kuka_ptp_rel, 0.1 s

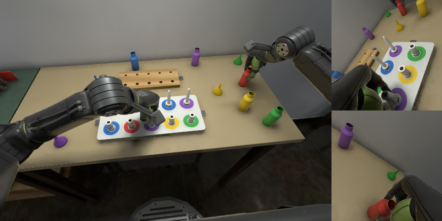R joints 53 59 -43 93 52 -73 33, 565 -390 62, 1 0 -100, 99 -16 1, 18, tips 15 24 124, 15 69 126, 6 45 63, -10 42 56, -22 42 51. L joints 57 28 -63 127 43 -91 47, 392 10 55, -1 0 -100, -82 57 1, 5, tips 16 -32 124, 16 -59 126, 7 -45 63, -10 -43 56, -22 -42 51. Torso joints 344. Base. Camera 96 -9 485, 60 -6 -80, -10 -99 0

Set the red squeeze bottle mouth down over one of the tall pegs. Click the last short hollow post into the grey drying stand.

R: GRIP(3.2)
L: PTP_REL {A1 -0.31, A2 0.13, A3 -0.18, A4 -0.04, A5 -0.34, A6 0.31, A7 -0.08}
L: GRIP(0.0)
